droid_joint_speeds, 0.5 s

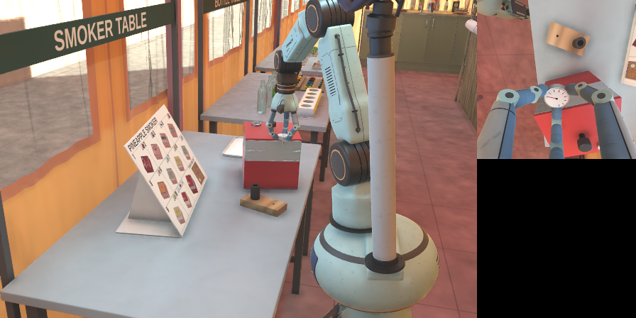R joints 61 13 109 9 55 -33, 209 -377 236, 0 1 -100, 84 -54 -1, 34, tips 0 -24 146, 21 12 146, -23 13 146. Torso joints 270. Base. Camera 41 1245 785, 18 -91 -37, -98 -20 2

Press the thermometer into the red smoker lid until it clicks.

[0.19, 0.31, -0.62, -0.02, 0.34, 0.73, 0.87, 0.000, 0.000, 0.000, 0.000, 0.000, 0.000, 0.000, 0.000, 0.000, 0.000, 0.000, 0.000, 0.000]
